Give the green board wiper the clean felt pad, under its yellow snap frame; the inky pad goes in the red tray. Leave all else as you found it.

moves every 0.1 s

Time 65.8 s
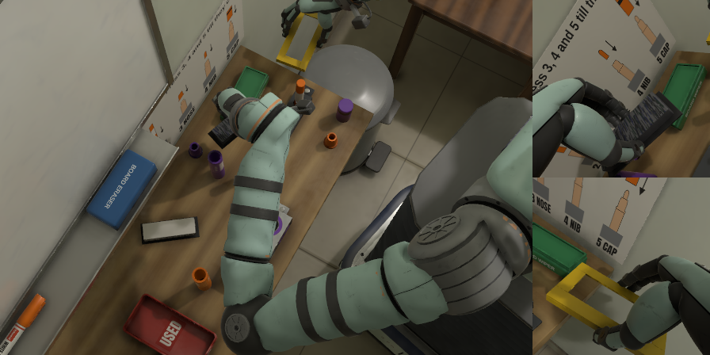C572 R520794414484592466408498538054t512510604i517577607m504576606e605712445 L488775362500600500563500422025t513479604i518441605m504441605e497747274

L490490451500519500500
L490493451499519500500
L488496450499519500500
L487498450500519500500e518466453
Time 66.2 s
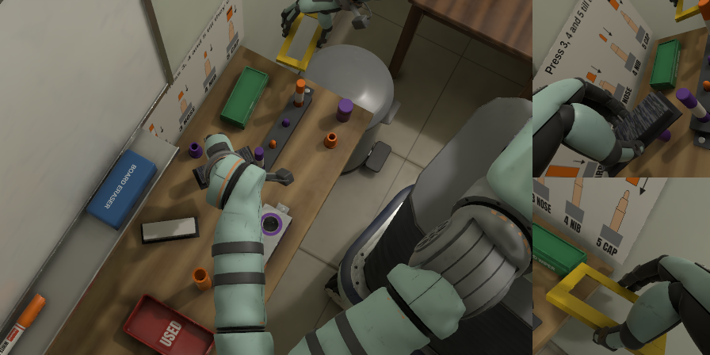C572 R520793414484593466408498538054t512510604i517577607m504576606e605712445 L483773340500600499538500407025t513479604i518441605m504441605e501732248

L486500449500518500500e521471460
L485502450499518500500e520475468
L484504450499519500500e519486476
L484506450500519500500
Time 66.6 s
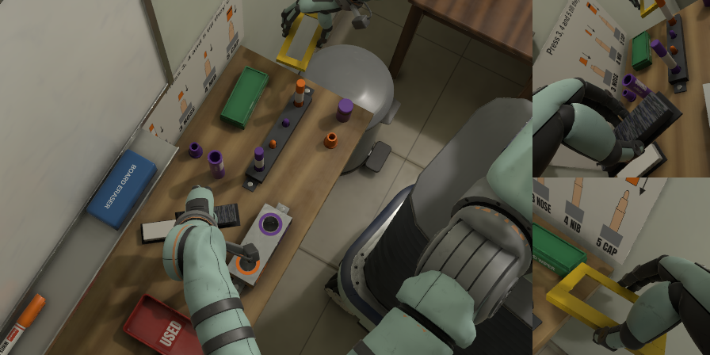C572 R520794414484593466408498538054t512510604i517577607m504576606e605712445 L476775318500600500510500401025t513479604i518441605m504441605e511722233

L483509451500519500500
L482511451499519501500
L482513452499519501500
L482515454499519500500
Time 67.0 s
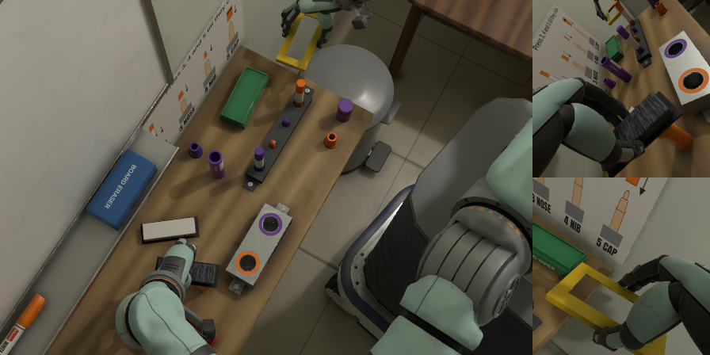C572 R520793414484593466408498538054t512510604i517576607m504576606e605712445 L467780297499600501482501402025t513479604i518441605m504441605e517726228

L482518457499519500500
L482521460499519500500
L484522467498518500500
L487523474498515500500
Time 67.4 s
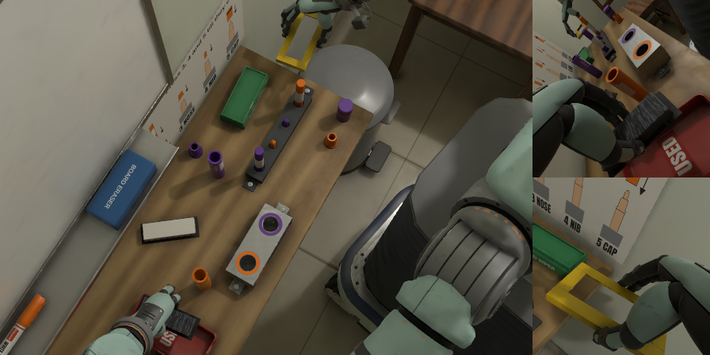C572 R520794414484593466408498538054t512510604i517576607m504576606e605712445 L459790281499600501457501410025t513479604i518441605m504441605e514731233

Rt501519497m500488498 L492520484499510500500
L497516493499506501500
L501509498498504501500
hold
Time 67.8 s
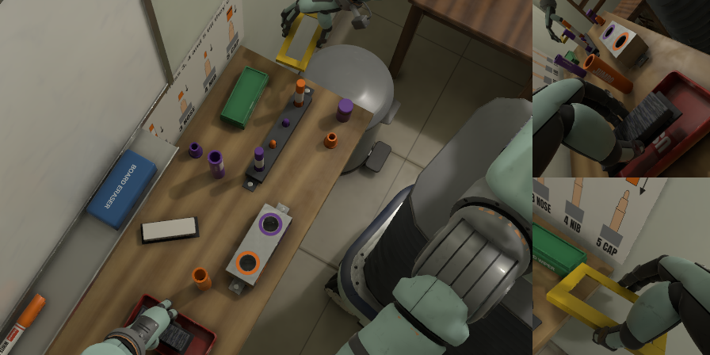C572 R520794414484593466408498538054t512510604i517577607m503576605e605712445 L457796277499600501449500414025t513479604i518441605m504441605e511735238

L502499500499500500500
hold
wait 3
L502498501
hold
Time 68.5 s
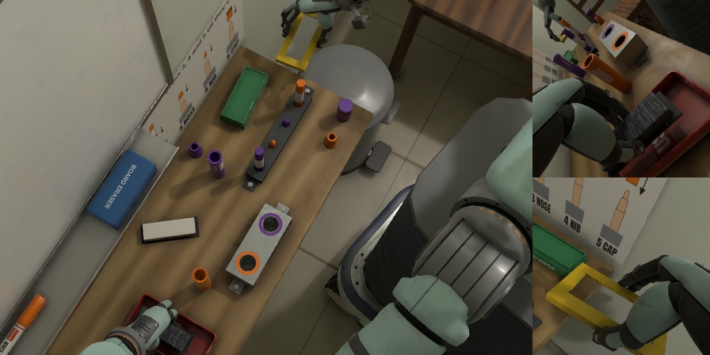C572 R520794414484593466408498538054t512510604i517577607m503576605e605712445 L457796277499600500449499414025t513479604i518441605m504441605e511735238

hold
hold
L500502500501500500500m499504499
L499506500
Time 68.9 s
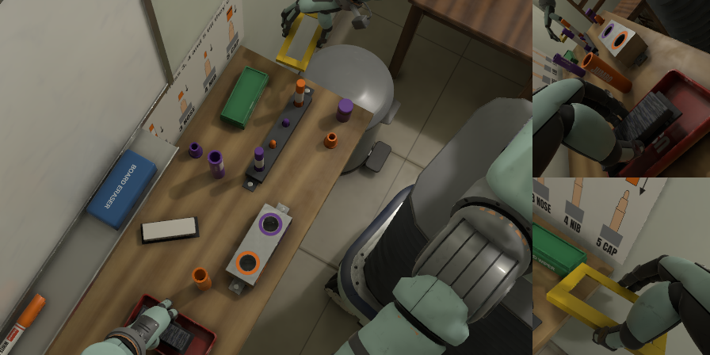C572 R520793414484593466408498538054t512510604i517577607m503576605e605712445 L457796278499600501450500414025t513479604i518441605m504441605e511736238

L499510500501500500500
L500512499t501491498i500505499m500504499
L501511500t500497500i500502500m500501500
L502508500t500501500i500499500m500499500
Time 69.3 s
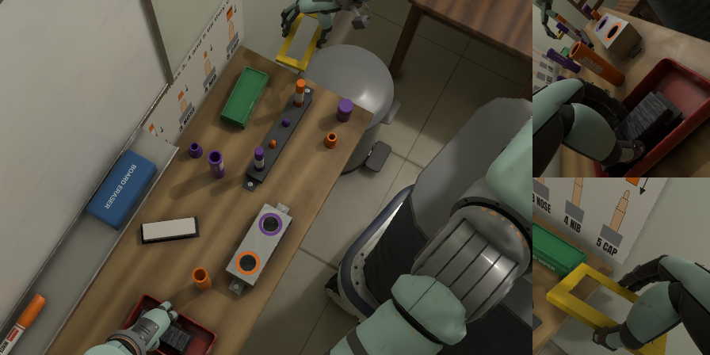C572 R520794414484593466408498538054t512510604i517577607m503576605e605712445 L457803278499600502450501414027t513480605i518441605m503441605e510739241

L502504500t500501500i500499500m500499500
Lt500502500i500498500m500498500
Li500498500m500497500
Lt500502500
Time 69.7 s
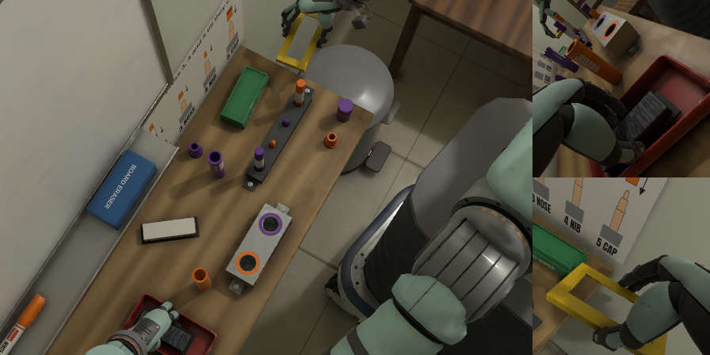C572 R520794414484593466408498538054t512510604i517577607m503576605e605712445 L457803277499600501450501414029t513481605i518438605m503441605e510740241

Lt500503500m500496500
L501495500i500501500
L501489500t500504500i500501500m501495500
L502482501500498500500t500504500
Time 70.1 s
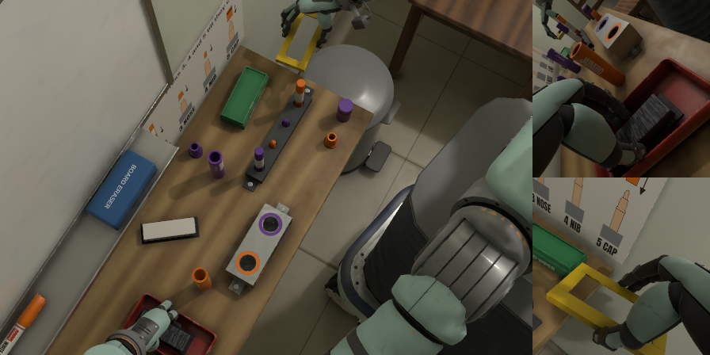C572 R520794414484593466408498538054t512510604i517577607m503576605e605712445 L457801278499600501450501413033t513483604i518439605m503436605e510739241

L503476503500496500500t500502500m501500500
L504474510501493500500t500505500i500494500m500497500
L506475520501489500500
L508478531501485500500
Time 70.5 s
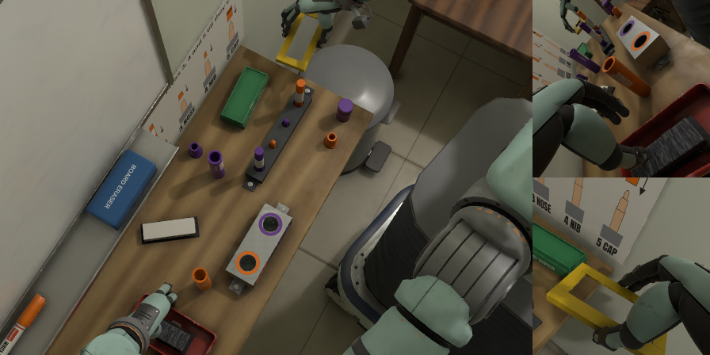C572 R520793414484593466408498538054t512510604i517577607m503576605e605712445 L458791284499600501462501407041t513488604i518434605m504434605e512734235

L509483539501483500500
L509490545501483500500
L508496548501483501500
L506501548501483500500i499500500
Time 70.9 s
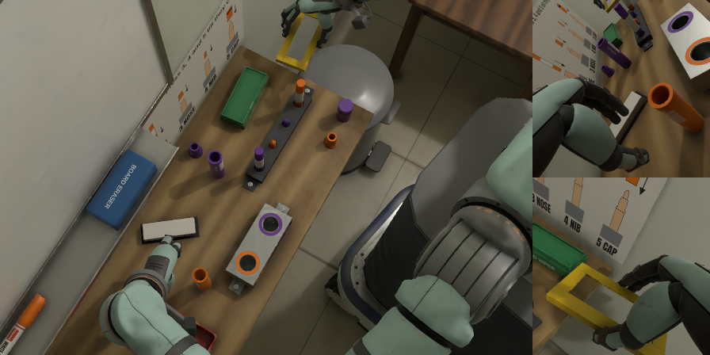C572 R520794414484593466408498538054t512510604i517577607m503576605e605712445 L461788304498600501487501401043t513488604i518433605m504433605e513733235

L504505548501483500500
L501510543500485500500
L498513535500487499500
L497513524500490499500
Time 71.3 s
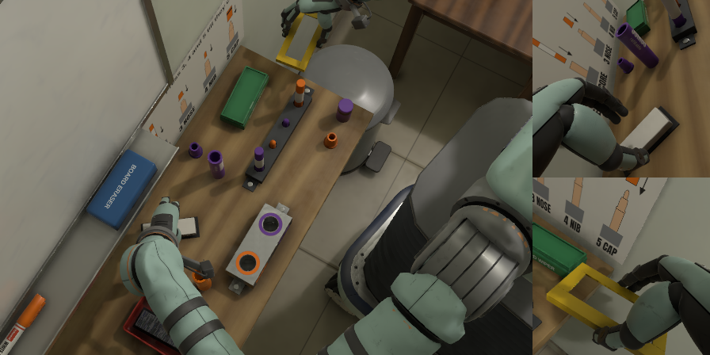C572 R520794414484593466408498538054t512510604i517577607m503576605e605712445 L461793321500600500509500400043t513489604i517433605m504433605e508738242

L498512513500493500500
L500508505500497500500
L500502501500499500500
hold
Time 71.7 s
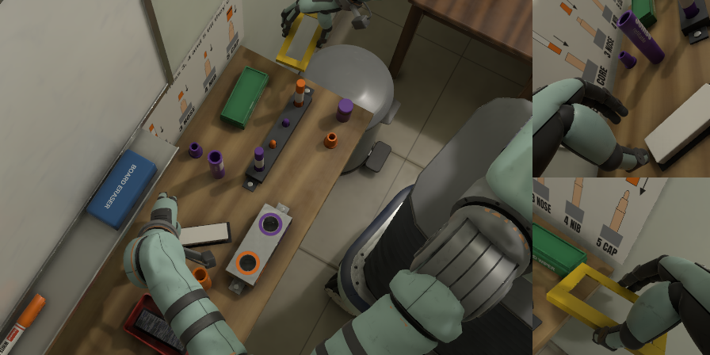C572 R520793414484593466408498538054t512510604i517577607m503576605e605712445 L460796323500600500513500401043t513489604i517433605m504433605e508741245

hold
hold
L508498499
L516498497
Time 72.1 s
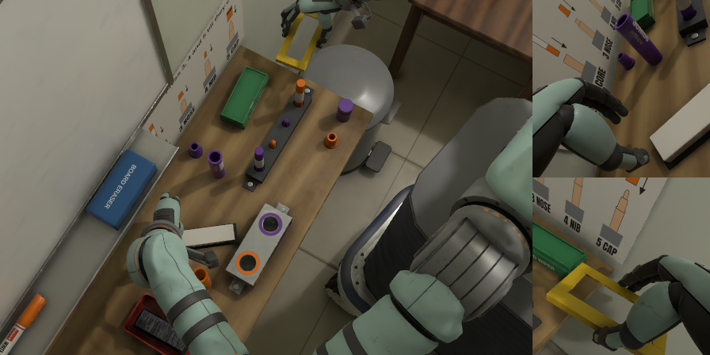C572 R520794414484593466408498538054t512510604i517577607m503576605e605712445 L462796323500600500513500401043t513489604i517433605m504433605e508740244

L525498494
L531498493
L528498494
L520498496500500500500
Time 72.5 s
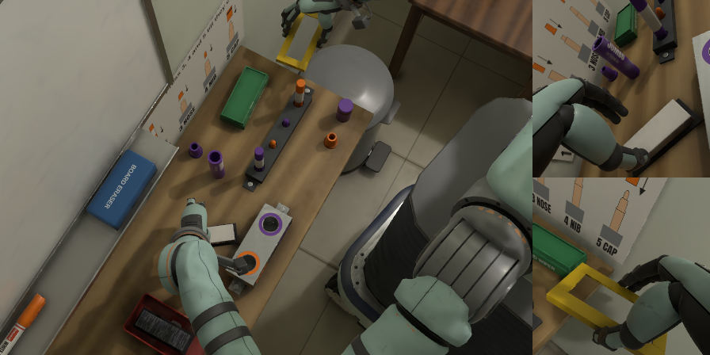C572 R520793414484593466408498538054t512510604i517577607m503576605e605712445 L474796320500600500513500401043t513489604i517433605m504433605e513738237

Rt502519497i501492500 L510498498
hold
hold
hold
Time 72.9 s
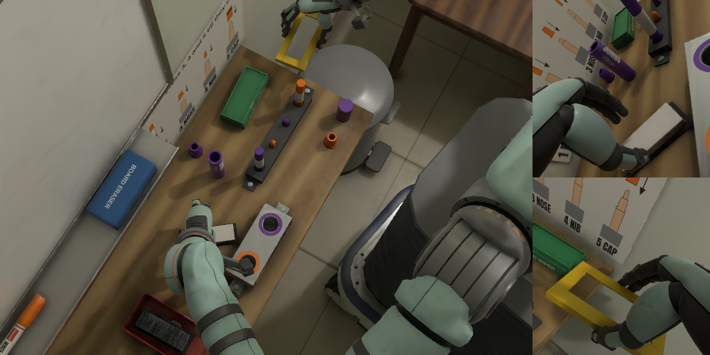C572 R520794414484593466408498538054t514510605i518576606m503576605e605712445 L475796320500600500513500401043t513489604i517433605m504433605e514737236

L502502500
L503507499
L503511499
L502514500t500497500i500503500m500503500
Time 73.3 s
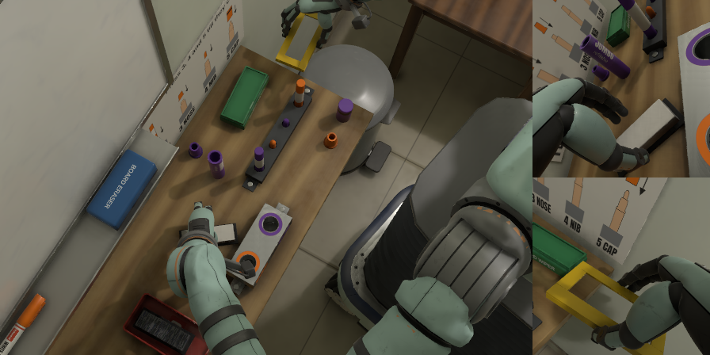C572 R520794414484593466408498538054t514510605i518576606m503576605e605712445 L475801319500600500513500401043t513489604i517433605m504433605e515739236

L501512500t500495500i500505500m500505500
L501508500t500495500
L501504500t500495500i500505500m500505500
Lt500496500i500505500m500505500
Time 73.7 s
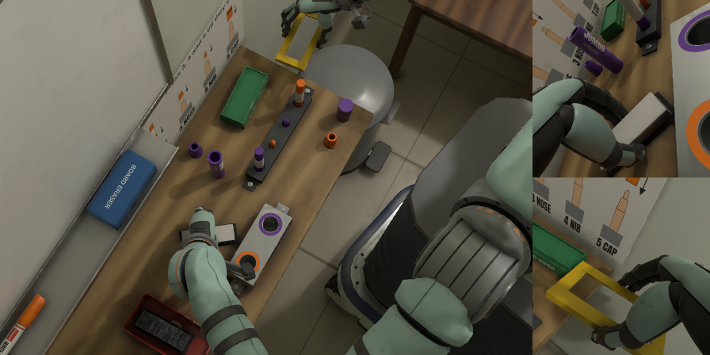C572 R520794414484593466408498538054t514510605i518576606m503576605e605712445 L475804319500600500513500401031t513483604i517439605m504439605e515742237

Lt500496500i500505500m500505500
Rt499519497m500489499 Lt500496500i500505500m500505500
Lt499500500i500501500m499500500
Lt500496499i500502499m500500499
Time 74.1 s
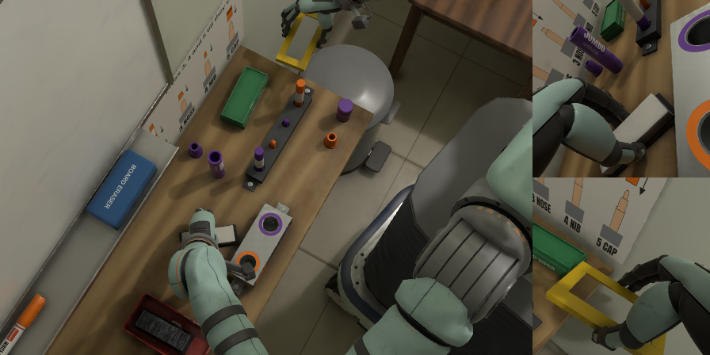C572 R520794414484593466408498538054t513510604i518577606m503576605e605712445 L475804319500600500513500401028t513483605i517442606m503442605e515742237

Lt500491498i500504499m500502499
Lt501488497i500506498m500503499
L502497500
L502491500t501490498i500508498m500504499
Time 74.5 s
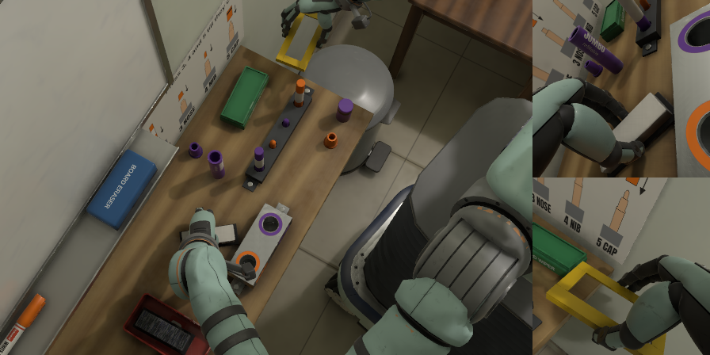C572 R520794414484593466408498538054t513510604i518577606m503576605e605712445 L476804319500600500513500401026t513480604i517442605m503442605e516742237

L502483502500498500500m500505499e498494499
L503472507500494500500e496489498
L505464513500490500500i500507499e492485499
L508459522500487500500e487486504
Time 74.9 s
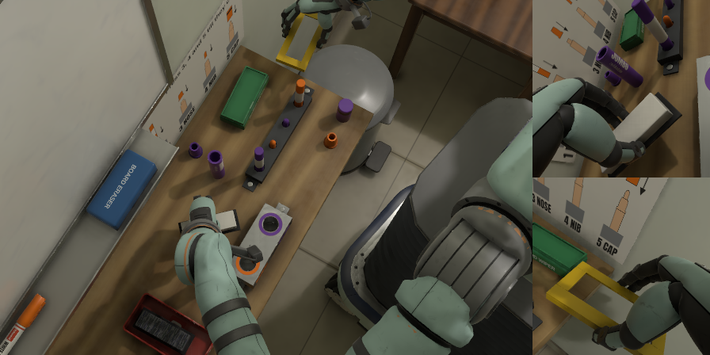C572 R520794414484593466408498538054t513510604i518577606m503576605e605712445 L477791324500600500525500403026t513481604i518443605m503442605e514737236

L510458530500485500500e483491512
L512463537500484500500e480500522
L513468542500483499500e478509533
L514476547500482499500
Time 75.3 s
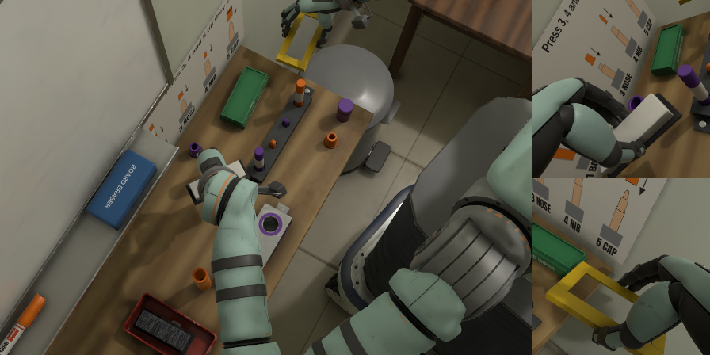C572 R520793414484593466408498538054t513510604i518577606m503576605e605712445 L481777341500600499547499412026t513481604i518443605m503442605e505736245

L514484550501482500500
L514491551501483500500
L514498551501483500500
L513506551501482500500
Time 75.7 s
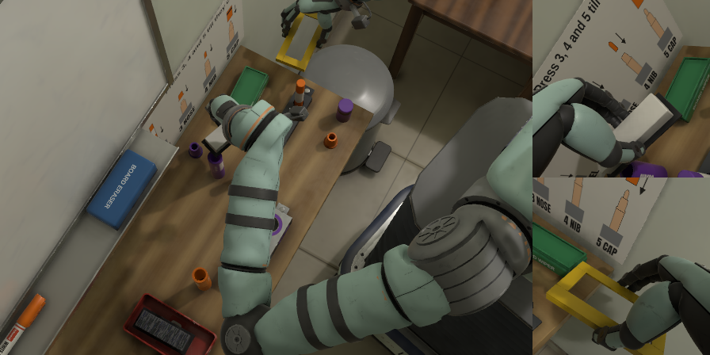C572 R520794414484593466408498538054t513510604i518577606m503576605e605712445 L486774360500600500566500425026t513481604i518443605m503442605e497745270

L512513550500482500500
L511521546500483500500
L509528542500483501500
L506532533500485501500
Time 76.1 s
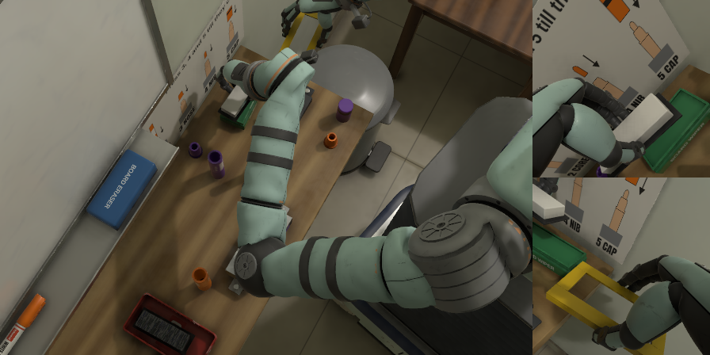C572 R520794414484593466408498538054t513510604i518577606m503576605e605712445 L491785383500600499585500448026t513481604i518443605m503442605e501755296

L504533522500487500500
L502527511501491500500
L500520503501496500500
L500511499
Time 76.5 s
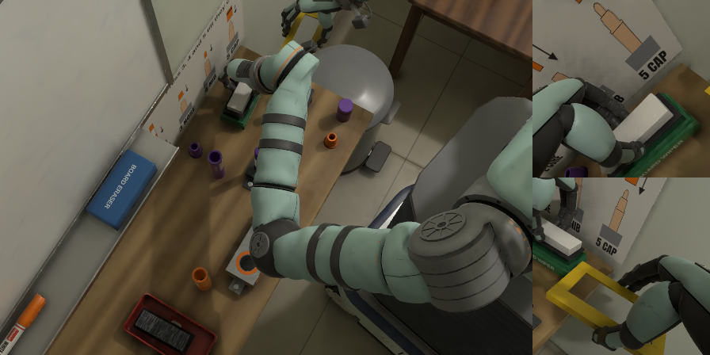C572 R520794414484593466408498538054t513510604i518577606m503576605e605712445 L491796388500600499590500457026t513481604i518443605m503442605e507759304

hold
hold
L501498499500499500500
hold
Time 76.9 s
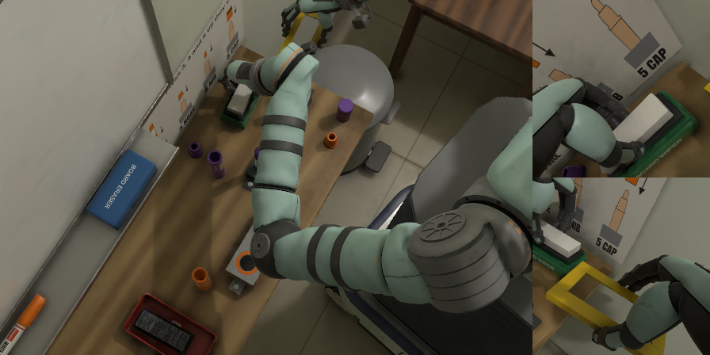C572 R520794414484593466408498538054t513510604i518577606m503576605e605712445 L491796388500600500591500458026t513481604i518443605m503442605e507760304

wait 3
L500499499
hold
L500498499
hold
L501498499
hold
Rt501519497i499491501 L501499499
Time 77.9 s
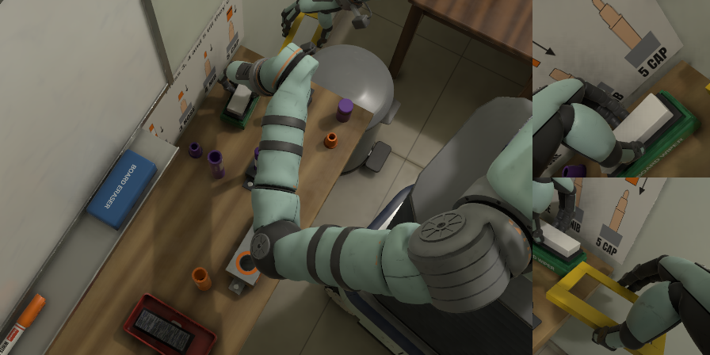C572 R520794414484593466408498538054t513510604i518577606m503576605e605712445 L491796388500600500591500458026t513481604i518443605m503442605e507760303

L500500500501501501500
L500501500
L501500499500500501500
L501500499
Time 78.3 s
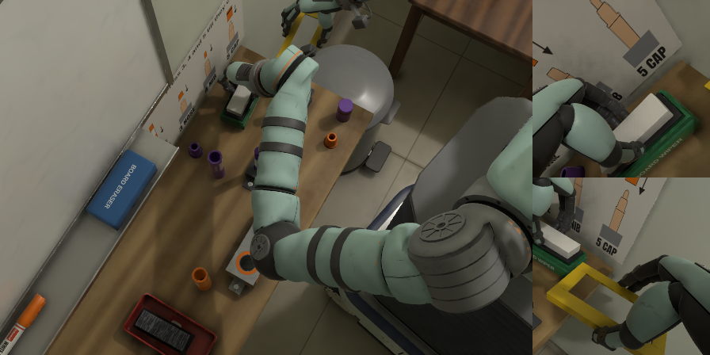C572 R520794414484593466408498538054t513510604i517576607m503576605e605712445 L491797388499600500590501457026t513481604i518443605m503442605e507760303

L501502500
hold
hold
hold
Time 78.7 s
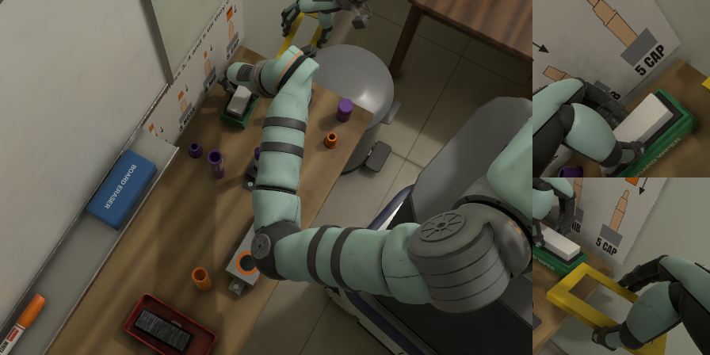C572 R520794414484593466408498538054t513510604i517576607m503576605e605712445 L491798388499600500590501457026t513481604i518443605m503442605e508760303

L501500499t500495499i500504499m501502499
Lt500501500i500501500m500501500
Li500499500m500499500
L500499499t500501500i500498500m499498500
Lt500501500i500497500m500497500
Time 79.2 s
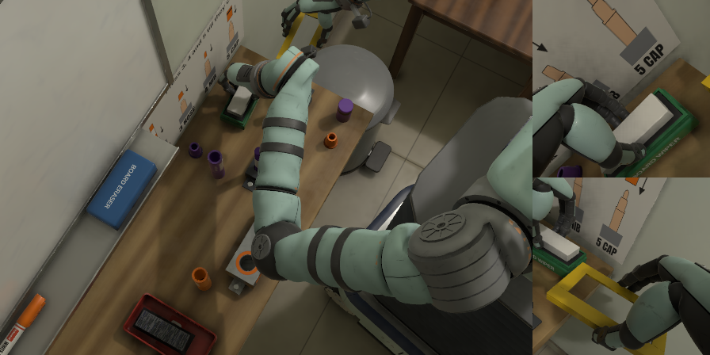C572 R520794414484593466408498538054t513510604i517576607m503576605e605712445 L491799388499600500590501457029t513483604i518441605m503441605e508760303

R500498498 L501498499t500503500i500497500m500497500
R496497494 L501492499t500504500i500496500m500496500
R491495490 L500486498501500500500t500502500i500496500
R483492483t499519497 L498481493503500499500
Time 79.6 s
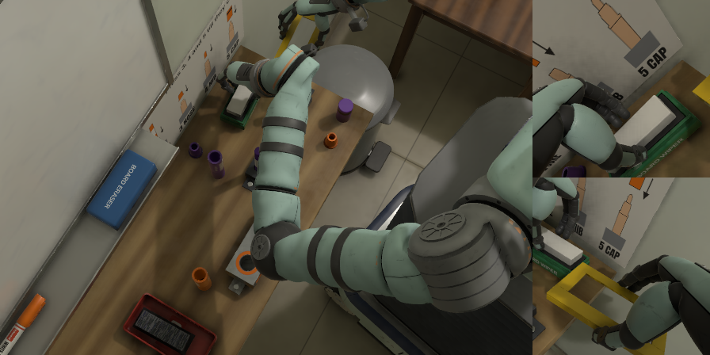C572 R518793412484592465408498538054t513510604i517576607m503576605e603712444 L491796388499600501590501457036t513486604i518437606m503437605e507760303

R475490475 L495479485504500498500i500499500m500499500
R468488469 L490484472505500497500e490494469
R465489466 L485490462506499497500e489492456
R465493465 L484495460506499496500
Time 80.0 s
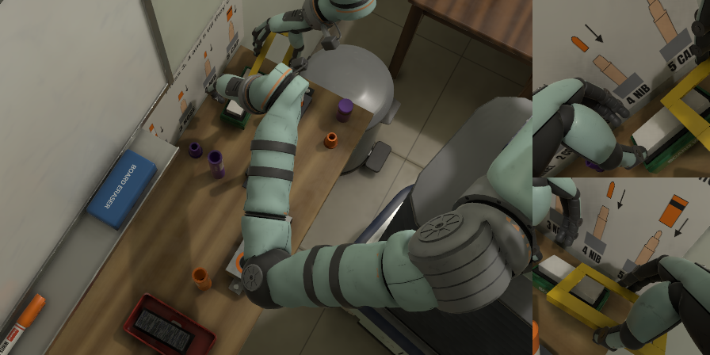C572 R504789399484593465407499538054t512510604i517576607m503576605e589710434 L486790377502600508591501458037t513486604i518436606m503436605e504758289

R467499468 L485499464506500496500
R475507476 L489501474504500498500
R485514484 L493501484502500499500
R493516493 L497500493501500499500
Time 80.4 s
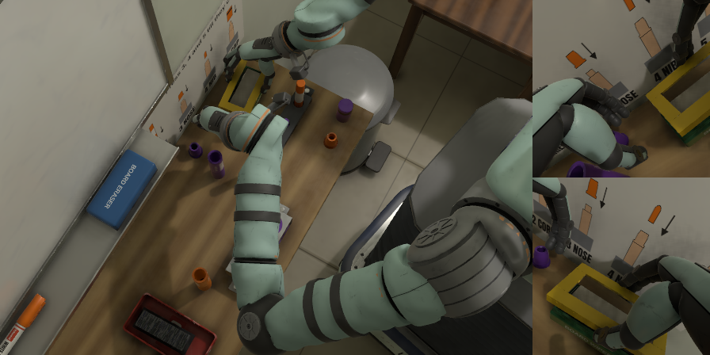C572 R493791389485593466407499538054t512510604i517576607m503576605e579714423 L481790366506599515591500458037t513486604i518436606m503436605e503755274

R499514498
R502507500
R502501500 L502498500
hold
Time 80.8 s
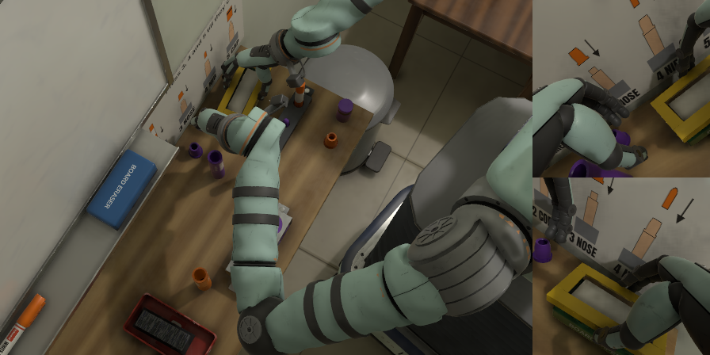C572 R492797388484593466408498538054t512510604i517576607m503576605e578718421 L481790365507599515591500458037t513486604i518436606m503436605e503755273

hold
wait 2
R502498501
L502498501
hold
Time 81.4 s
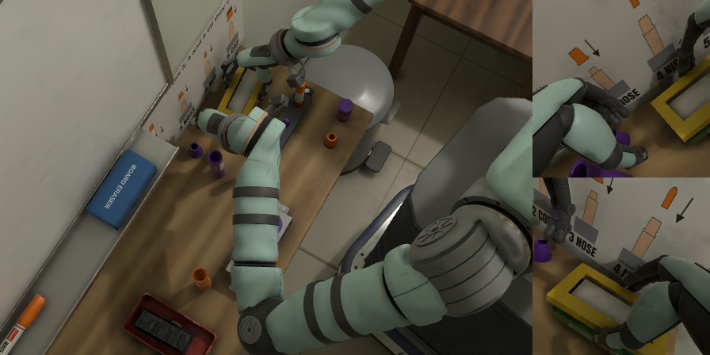C572 R492796388484593466408498538054t512510604i517576607m503576605e578718421 L481790365507599515591500458037t513486604i518436606m503436605e503755274

R502498500
hold
hold
R502499500500501500500t501519497
R502500500500502499500
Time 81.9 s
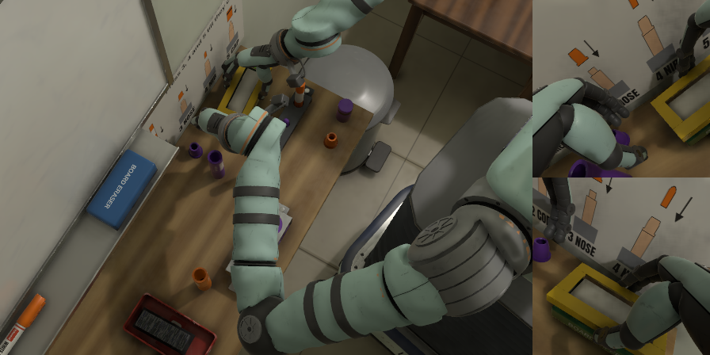C572 R492797388484593466408499539054t512510604i517576607m503576605e579718421 L481790365507599515591500458037t513486604i518436606m503436605e503755274

R501501499
R501502499500501500500
R502503500
R502502500
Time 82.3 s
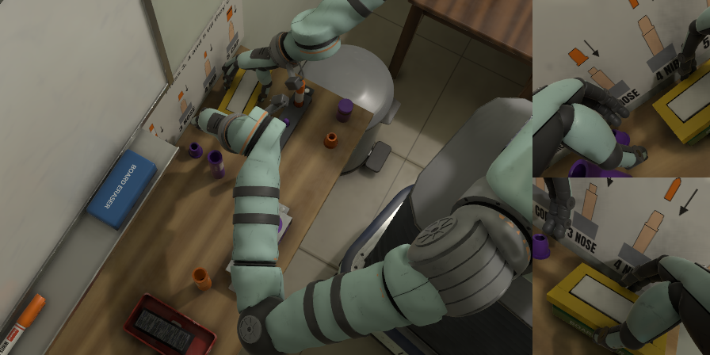C572 R492798388484593466409499540054t512510604i517576607m503576605e578719420 L481790365507599515591500458037t513486604i518436606m503436605e503755274

R502502500
R502503500
hold
L501499500
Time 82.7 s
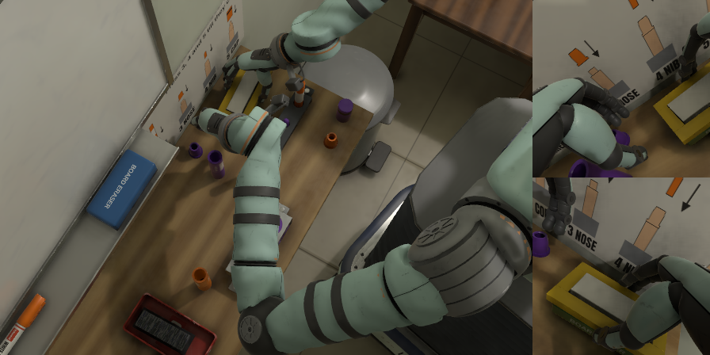C572 R492799388484593466409499540054t513510604i517576607m503576605e578720420 L481790365507599515591500458037t513486604i518436606m503436605e503755274

hold
hold
R501499500499499500500
R501497499
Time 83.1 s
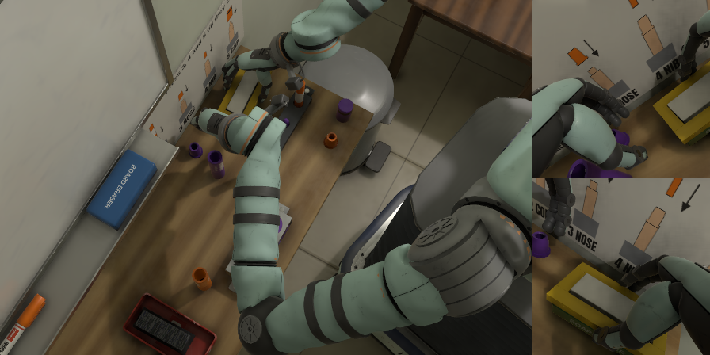C572 R492799388484592465408499540054t513510604i517576607m503576605e578721420 L481790365507599515591500458037t513486604i518436606m503436605e503755274

R501497499500499499500
hold
R502498500
R502500500
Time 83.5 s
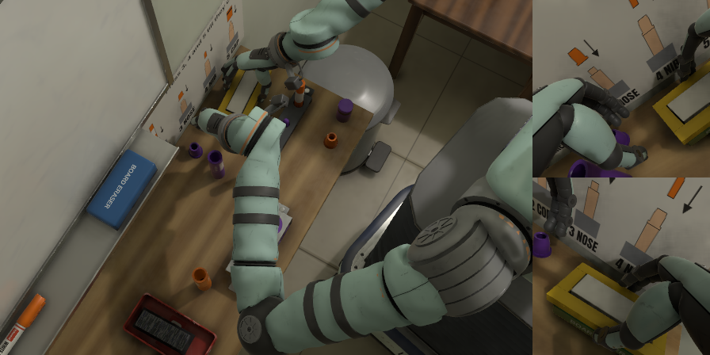C572 R492799388485593465408500539054t513510604i517576607m503576605e578720420 L481790365507599515591500458037t513486604i518436606m503436605e503755274

R502502500
R502502500
R502501500
hold
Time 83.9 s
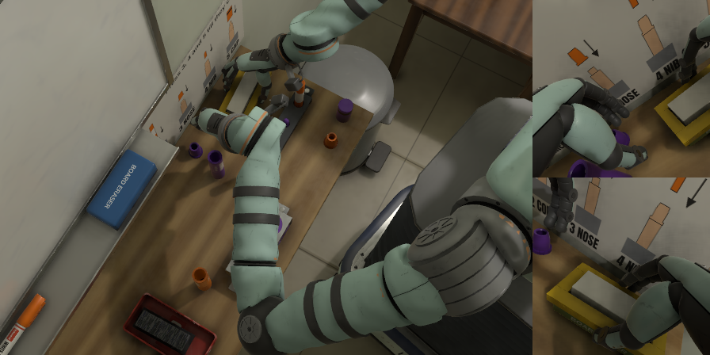C572 R492800388485593465408500539054t513510604i517576607m503576605e578721419 L481790365507599515591500458037t513486604i518436606m503436605e503755274

hold
Rt501514498i500494500m500491499
Rt500505500i500498500m500497500
Rt500499500i500501500m500501500
Rt500499500i500501500
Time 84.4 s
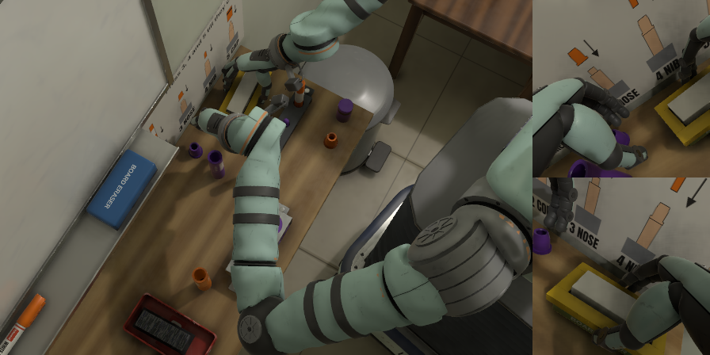C572 R492800388485593465408500539056t513508605i517577606m503577605e578721419 L481790365507599515591500458037t513486604i518436606m503436605e503755274

Rt500499500i500502501m500502500
Rt500498500i500502500m500502500
Rt500493500i500505499m500506500
Rt500485500i500506498m500509500
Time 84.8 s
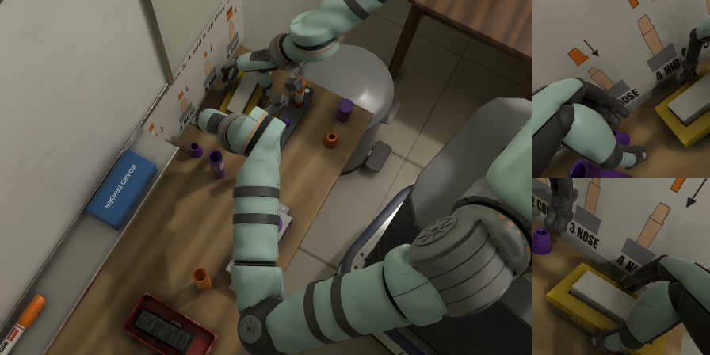C572 R492800388485593465408500539060t513507605i517580607m503579605e578721419 L481790365507599515591500458037t513486604i518436606m503436605e503755274

Rt500488500i500509498m500507500
Rm500502500
Ri500506498
hold
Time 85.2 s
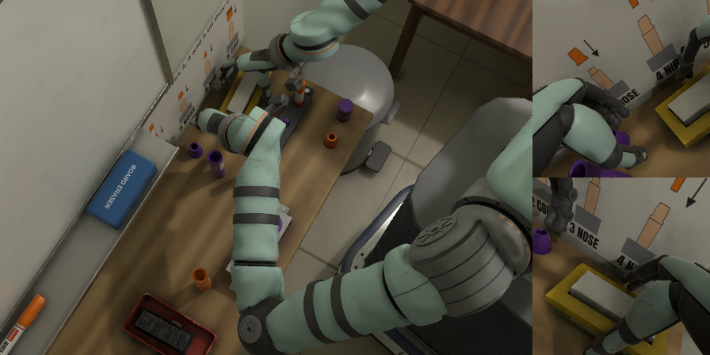C572 R492800388485593465408500539080t512494604i517587605m503586605e578721419 L481790365507599515591500458037t513486604i518436606m503436605e503755274

hold
Ri500499500
Ri500498501
R502493500i500497501
R502486500
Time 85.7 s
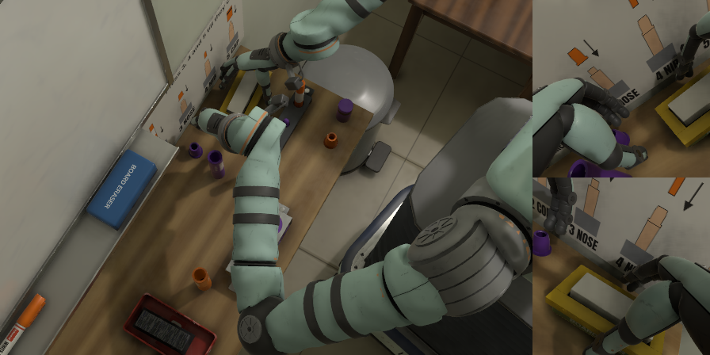C572 R492799388485593465408500539080t512494604i517586605m503585605e578720420 L481790365507599515591500458037t513486604i518436606m503436605e503755274

R504480502
R509476505 L502498501
R517474512 L504499506499500501500
R525473519500501500500 L507499514497500502500
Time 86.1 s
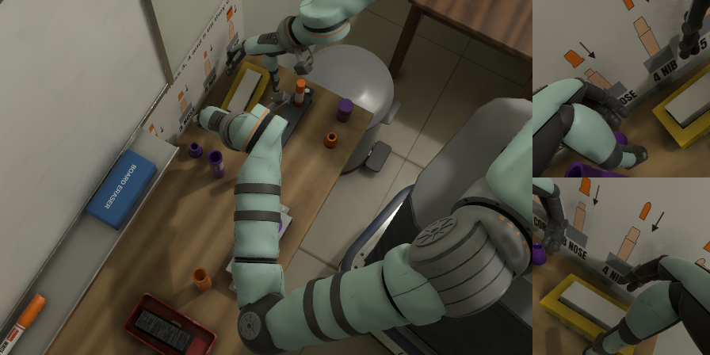C572 R497789392485593466408499539079t512494604i517585605m503585605e581712426 L482791367506599514591500458037t513486604i518436606m503436605e503756275

R532475524501501500500 L512500525495500503500
R536479527501501499500 L516501534494500503500
R536481527501501498500 L518502537493499503500
R535482526502501498500 L517502536493500503500
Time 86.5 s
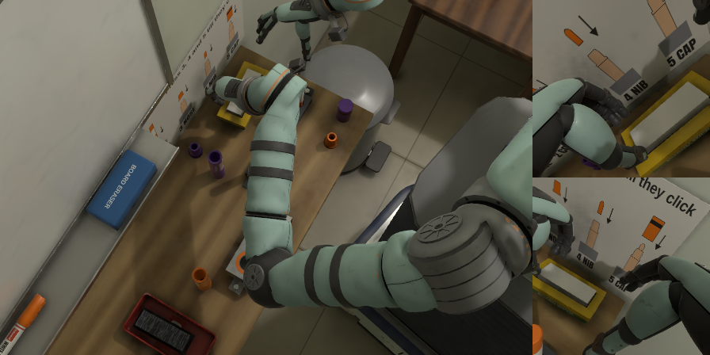C572 R511780403485593468409499541079t512493604i517585605m503585605e594703438 L488792381502600504591500458037t513486604i518436606m503436605e505759292

R532485523 L513501527495500503500e505500537
R527487520501501499500 L509500517497500502500e503498524
R520490514 L505499508e501499512
R513493509
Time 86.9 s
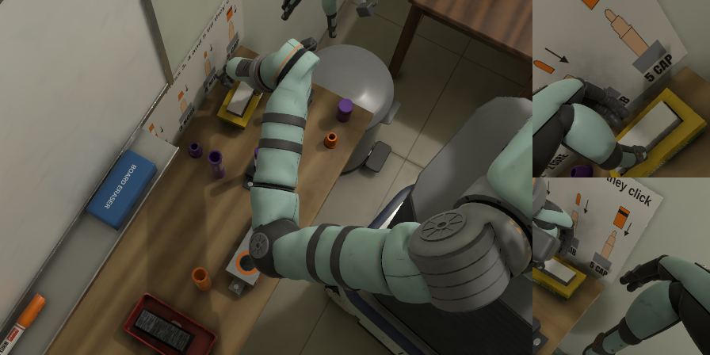C572 R522775411485594469409499542079t512494604i517585605m503585605e605696444 L491793388500600500591500458037t513486604i518436606m503436605e507759304

R507496504
hold
hold
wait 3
R500499498 L500498498
